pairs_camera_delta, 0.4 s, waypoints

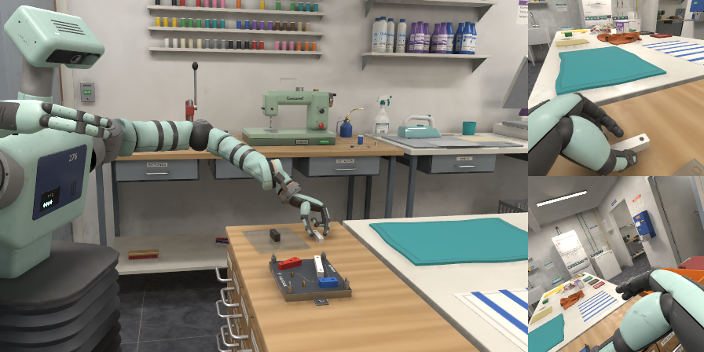R -247 -67 652, 64 15 75, 75 6 -66, 81, tips 13 -10 103, 18 89 104, 3 90 105. L 136 141 1193, 11 87 -48, -98 3 -18, 11, tips 13 -23 105, 13 -56 105, 5 -37 62. Base. Camera 411, 2 -98 -22

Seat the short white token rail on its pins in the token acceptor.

R: position x=+0 y=+0 z=+0 | L: position x=+0 y=+4 z=+1 rotation rx=+0.1 ry=-0.1 rz=-0.1 grip=-6 thumb thumb_x=+0 thumb_y=-5 thumb_z=+0 index index_x=+0 index_y=+4 index_z=+0 middle middle_x=+0 middle_y=+0 middle_z=+0 | base forward=+0 left=+0 turn_left=+0.0
